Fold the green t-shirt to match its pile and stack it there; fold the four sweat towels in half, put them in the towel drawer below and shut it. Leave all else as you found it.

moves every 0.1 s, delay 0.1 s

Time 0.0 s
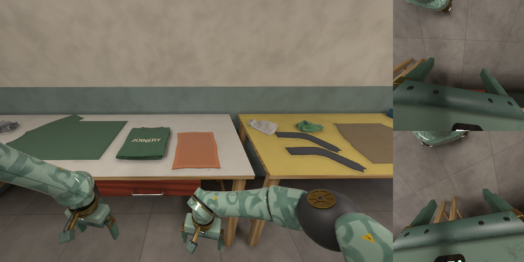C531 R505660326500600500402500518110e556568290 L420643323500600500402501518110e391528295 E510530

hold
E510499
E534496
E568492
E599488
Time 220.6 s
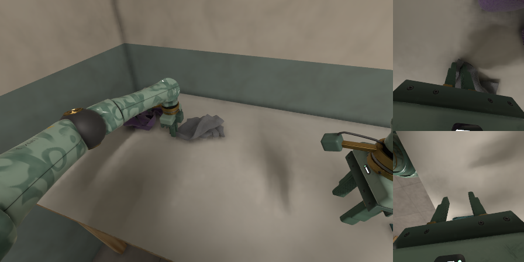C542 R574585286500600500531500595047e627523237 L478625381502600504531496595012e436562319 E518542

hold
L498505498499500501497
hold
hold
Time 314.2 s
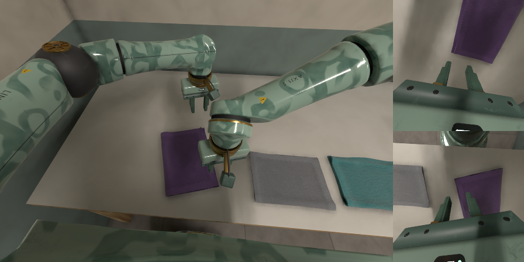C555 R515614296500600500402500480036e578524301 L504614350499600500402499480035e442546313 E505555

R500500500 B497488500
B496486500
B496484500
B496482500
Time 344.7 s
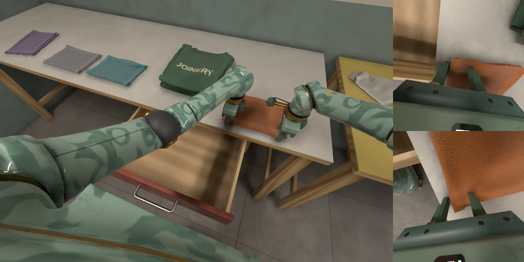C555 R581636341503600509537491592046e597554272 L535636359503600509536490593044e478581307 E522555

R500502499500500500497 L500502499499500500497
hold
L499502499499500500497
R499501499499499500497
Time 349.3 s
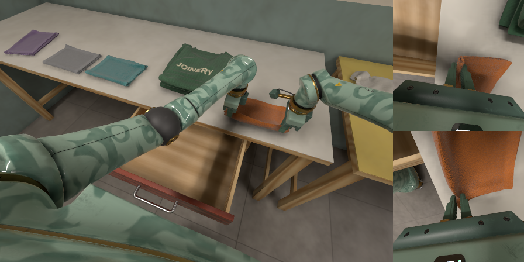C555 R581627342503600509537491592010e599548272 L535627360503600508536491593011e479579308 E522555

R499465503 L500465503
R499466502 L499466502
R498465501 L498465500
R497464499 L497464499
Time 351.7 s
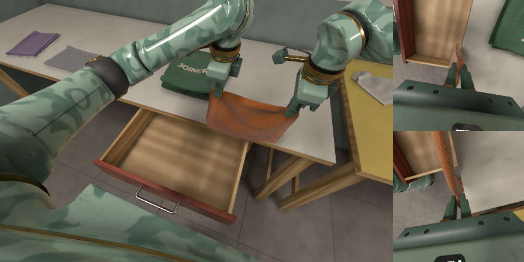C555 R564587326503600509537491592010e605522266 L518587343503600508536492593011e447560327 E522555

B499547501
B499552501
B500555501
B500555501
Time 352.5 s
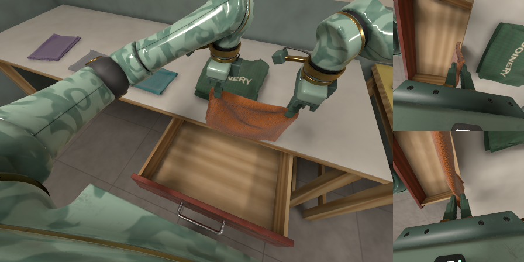C555 R564587325503600508537491592010e605522266 L518587343503600508536492593011e448560327 E522555

B500520501
hold
hold
hold
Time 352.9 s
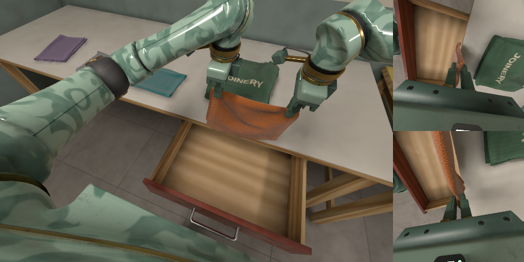C555 R564587325504600508537491592010e608522265 L518587343503600508536492593011e450560326 E522555

hold
hold
hold
hold
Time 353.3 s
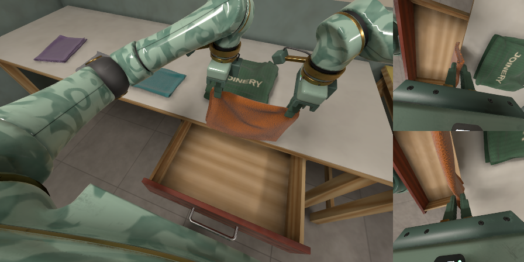C555 R564587326503600509537491592010e607522265 L518587343503600508536492593011e450560326 E522555

hold
E486500
E461500
E433500
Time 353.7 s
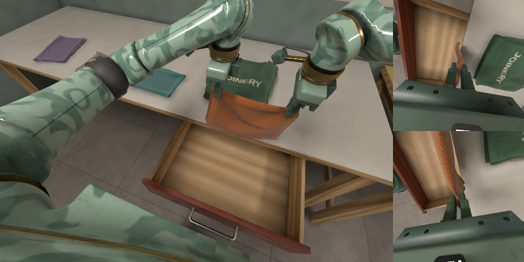C555 R564587326503600509537491593010e607522265 L517587343503600508536492593011e449560326 E522555

E420500
E429500
hold
hold
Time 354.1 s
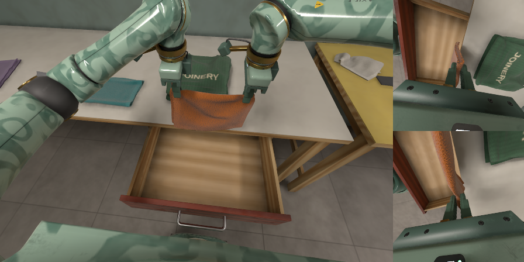C555 R532587340501600509507491599010e592522296 L483587343500600508507492599011e423560307 E504555

hold
hold
hold
hold
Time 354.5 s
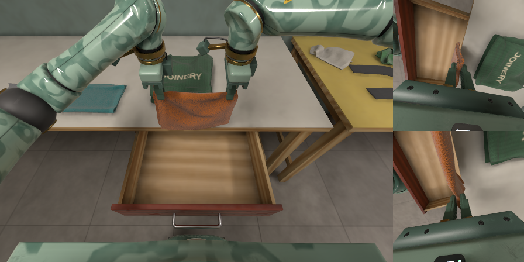C555 R524587342500600509500491600010e587522302 L475587342500600508499492600011e418560301 E500555

hold
hold
hold
hold
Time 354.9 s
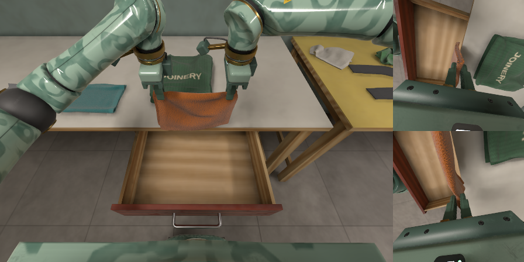C555 R524587342500600509500491600010e587522302 L475587342500600508499492600011e418560301 E500555

R500506495 L501506495
R501514490 L501514491e493504496
R501522488 L501522490e490505495
R501527488 L501526490500501500500e493512493
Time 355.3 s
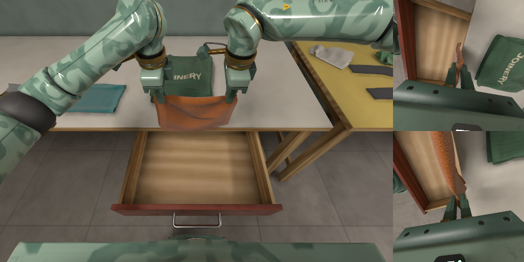C555 R524590340500600509500491600010e587524302 L475591340500600508499492600011e416561300 E500555

R501530492 L501530493
R500531496499500500500 L501531497
R500532500 L500532500
R500531502 L499532502501500500500
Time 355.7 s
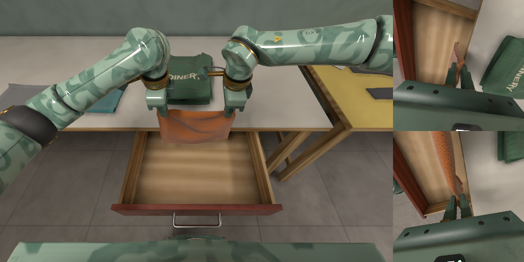C555 R524603337500600508500492600010e588531303 L476603337500600508500492600011e415569297 E500555

R500530505 L500531505
R500530509 L500530509
R500530511 L500530512
R500530511 L500530512e512518492
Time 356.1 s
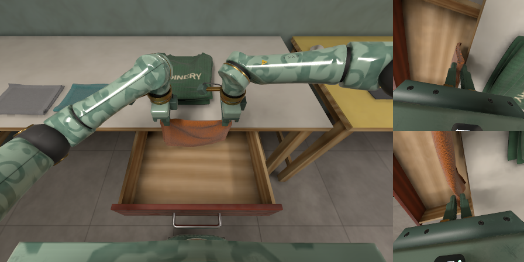C555 R524617340500600508500492600010e585539304 L476617340500600508500492600011e418578293 E500555

R500530508 L500530508e510517491
R501530503 L499530502
R500527493499500500500 L499527493499500500500
R500524483498500500500 L500524484498501500500
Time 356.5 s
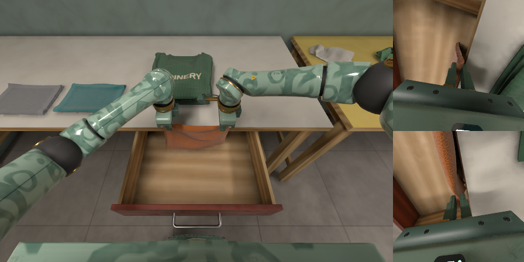C555 R524631343500600508500492600010e582548304 L475631343500600508500492600011e423585289 E500555

R500522476497500500500 L500522476497501500500
R500521472496500500500 L500521471496500500500
R500521472496500500500 L500521472496500500500
R500521473495500500500 L500522474495500500500
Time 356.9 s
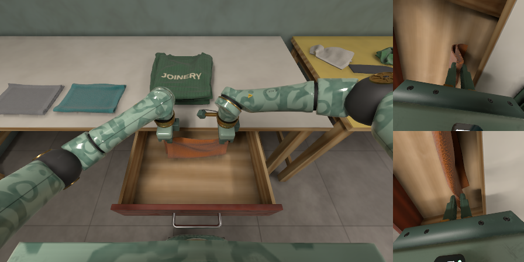C555 R524640336500600504500496600010e582554303 L475640336500600505501495600011e421590283 E500555

R500522474495500500500 L499522475495500500500
R500522475495500500500 L499522475495500500500
R499522475495500500500 L500522475495500500500
R499522475495500501500 L500523475495500500500
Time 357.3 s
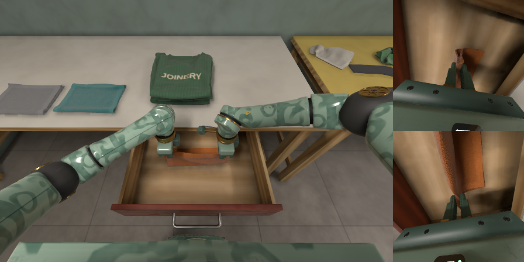C555 R525651323500600496500504600010e583560301 L475651323500600497500503600011e419594278 E500555

R500522476496500501500 L500523475495500500500
R501522476496500500500 L500522476496500500500
R500523476496500500500 L500522476496500500500
R500522477496500500500 L499522477496500500500
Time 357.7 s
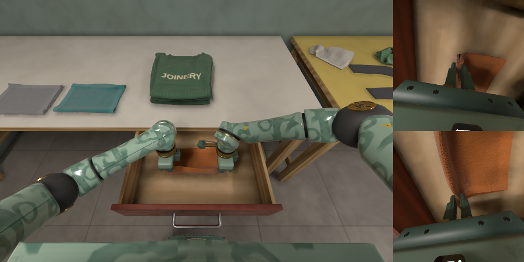C555 R524660313500600490500510600010e582567298 L475660314500600490500510600011e419598273 E500555

R500517482497500500500 L500518482497500500500
R500511487498500500500 L500512487498500500500
R500506493 L500506493
hold
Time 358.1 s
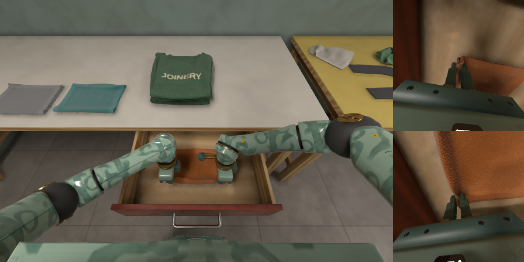C555 R524668305500599485500515599010e581573296 L475669305500599485500515599011e419601268 E500555

L500499500
hold
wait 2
R500499497500500500540 L500499497500500500539
R500499495 L500499495
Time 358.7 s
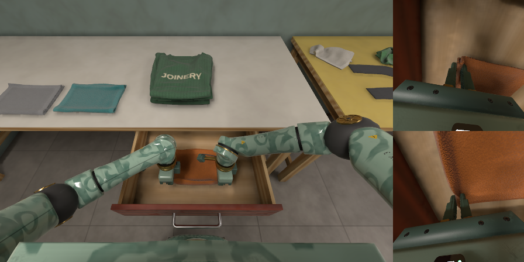C555 R524669304500599485500515599010e581573296 L475669304500599484500516599011e419601268 E500555

R500499494 L500499494
R500499494 L500499494
R500499494 L500499494
R500499494 L499499494
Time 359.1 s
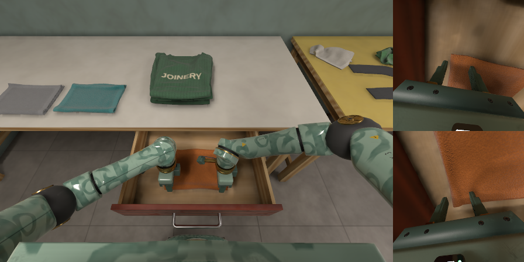C555 R524669301500599485500515599050e582573296 L476669302500599485500515599050e418602267 E500555

R500499496
L500500498
hold
hold
hold
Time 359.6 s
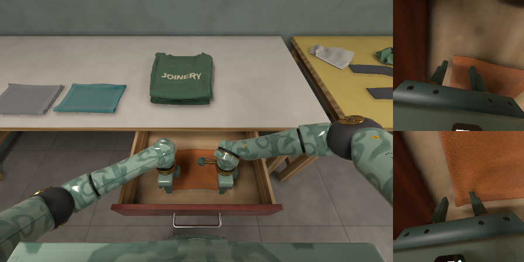C555 R524669300500599485500515599050e582573295 L475669300500599484500516599050e417602266 E500555

hold
L501499500
hold
L500499500
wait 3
R502488500501500500496 L499489500501500500496
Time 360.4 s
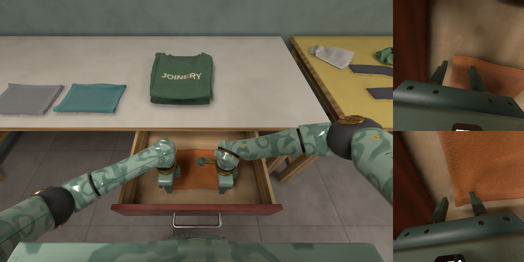C555 R524669300500599485500515599050e582573295 L475669300500599484500516599050e417602266 E500555

R503476500 L498476500502500500500e493497500
R502465501502500500500 L498465501503500500500
R502458503504500500500 L498458502503500500500
R501455507504500500500 L499454507504500500500
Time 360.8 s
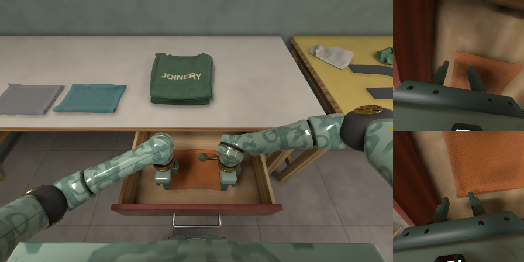C555 R525657301500599488500512599046e586567297 L475657301500599488500512599046e414600267 E500555

R500454511504500499500 L500454511504500501500
R500455514504500499500 L501455514504500501500
R500456517504500500500 L501456517504500500500
R500458519504500500500 L501457519503500500500
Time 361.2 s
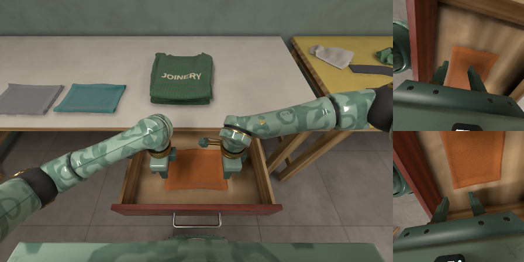C555 R525638306500600495500505600046e590554300 L475638306500600495500505600046e410593275 E500555

R500459521503500500500 L500458522503500500500e500477524
R500460525503500500500 L500460526503500500500
R500461528503500500500 L501461528503500500500
R500463531503500499500 L501462531503499500500
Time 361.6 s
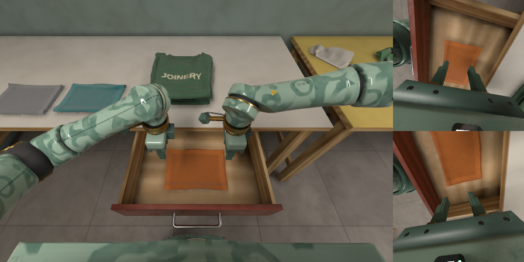C555 R525619316500600500500500600046e592542301 L474620316500600500501500600046e410582285 E500555

R500465534503500500500 L500464533503500500500
R500469535503500500500 L500468535503500499500e510480516
R500472536503500500500 L500472536503500499500e512484513
R500476538503500500500 L500476538503500500500e515485513
